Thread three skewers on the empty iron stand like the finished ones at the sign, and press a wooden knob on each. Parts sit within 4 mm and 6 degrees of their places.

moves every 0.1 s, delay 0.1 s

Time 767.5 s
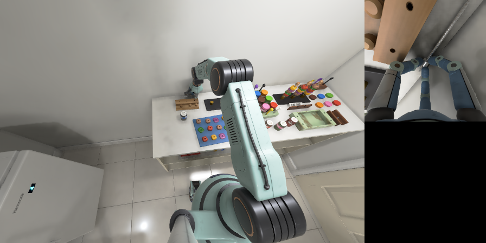C560 R524676413500597523485477596015t500486647i514508647m487508647e538563329

R503500500t500502499i497499500
R504500501
R506500501i498498499
R507501501t500501499
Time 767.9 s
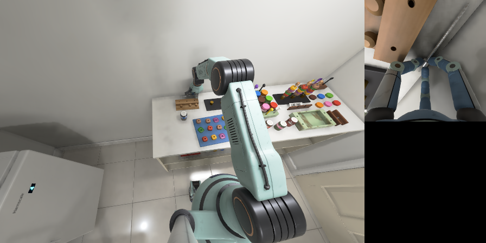C560 R525675413500597523485477596013t500487647i513508647m486508647e538563329

R508501501i500498499m501499500
R508500501t500500499i501498499m502499499
R508500501t500499500i502499499
R508500501t500499501
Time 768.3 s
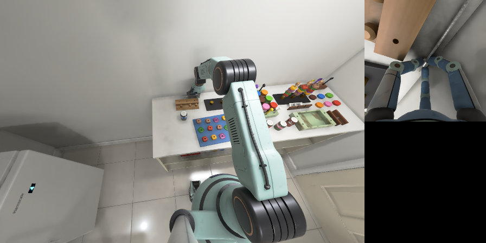C560 R528675413500597523485477596013t500487646i513507647m487508647e540563329

R507500501
R507500500i499501500m499500500
R507501498t500501500i496501500m498501501
R506501496i496502500
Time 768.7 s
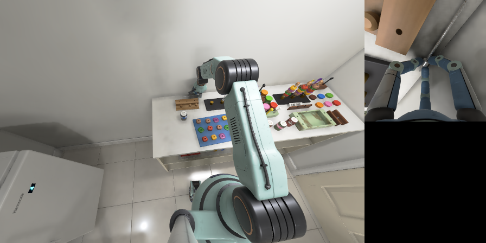C560 R532675413500597523485477596014t500486647i515507646m488507646e542563329

R505500495i496501500m498501501
R504500494m499500501
R504500493i498498500m501499500
R504500493i500496500m503499500
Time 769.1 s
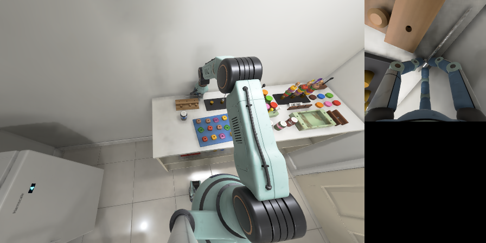C560 R534676411500597523485477596015t500487647i512510647m485509647e543561329

R503500493i501495500m505498499
R503501493i502496499m505498498
R503501494i503497499m504499498
R503501495
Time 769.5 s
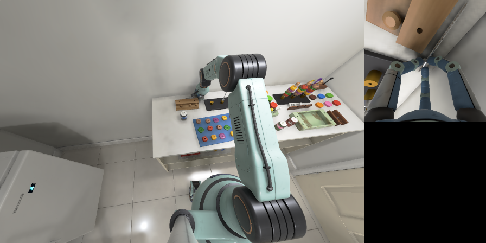C560 R535675408500597523485477596013t500487647i513507647m487507647e544558328

R502501497
R501501498
hold
hold
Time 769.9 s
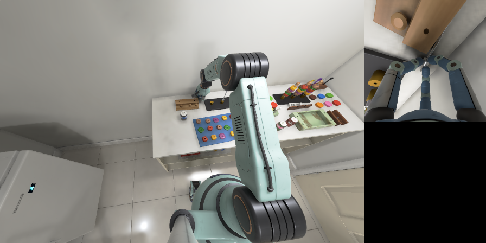C560 R536675407500597523485477596013t500486647i516506646m489508646e544557327

R500499500i498502500m498500500
R500497500i499501500m499500500
R500494500500501500500t500499500i501500500
R500492500499502500500t500496500i503500500m498501500
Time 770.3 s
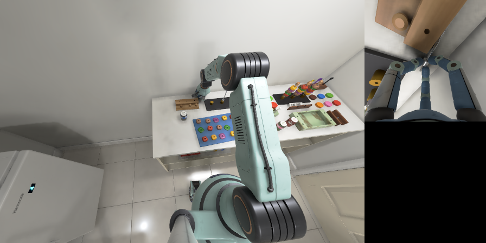C560 R536675407500597523485477596014t500486647i515507647m488508646e544556327

R499493501498503501500t500491500i505503500m494503500
R499496501498504501500i503504500m494503500
R500498500498505501500m495502500
R500498500498505501500t500499500
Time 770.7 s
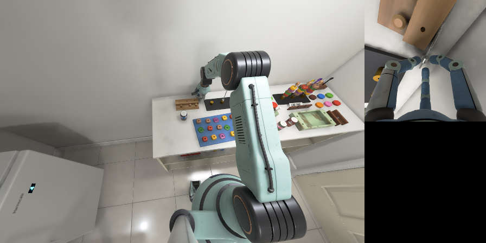C560 R536672407501598521490479597024t500479647i519509646m484510646e544556327

R500499501498505501500i500501500
R500499500498505501500
R500499500498505501500
R500498500498505501500
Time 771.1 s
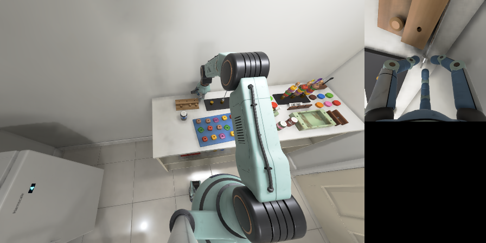C560 R536672407501598518497482598027t500478647i519511647m482511646e544556327

R501499500498505501500
R501499500498505500500
R501499501498505500500
R500498501498505501500
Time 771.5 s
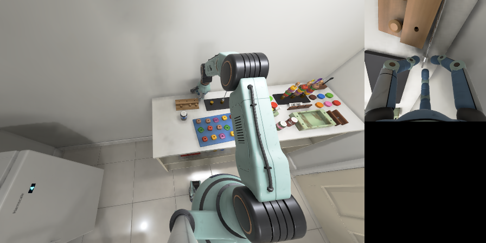C560 R536671407501599515505485599027t500478647i519511647m482511646e544557327

R500498501498505501500
R501498501498505501500
R501499500498505501500
R501499500498505501500
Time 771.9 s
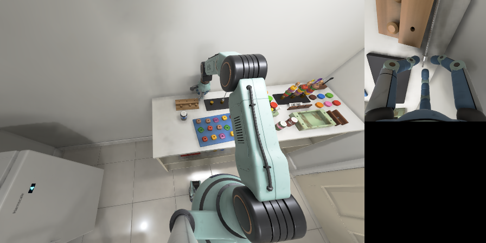C560 R537670407501599512513488598027t500478647i519511647m482511646e544559328

R501499501498505501500
R501499501498505501500
R502499501498505501500
R502499501498505501500
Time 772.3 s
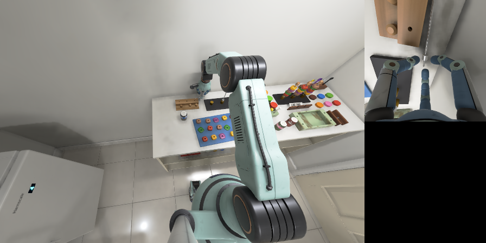C560 R537670407500600509520491598027t500478647i519511647m482511646e545560329

R502500500498505501500
R501499501498505501500
R501500501498504500500
R500500500499502500500
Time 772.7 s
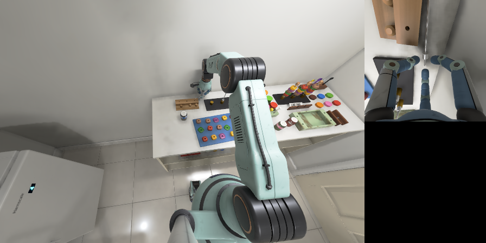C560 R538669407499600506528495596027t500478647i519511647m482511646e545562329

hold
R500500500
hold
hold
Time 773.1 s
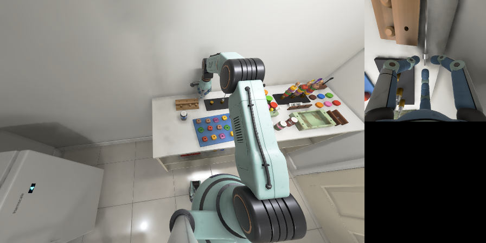C560 R538670407499600505529496595027t500478647i519511647m482511646e546562330

hold
Rt500499500i501501500m494503500
hold
Rm494503500
Rm494504500
Rm493504500
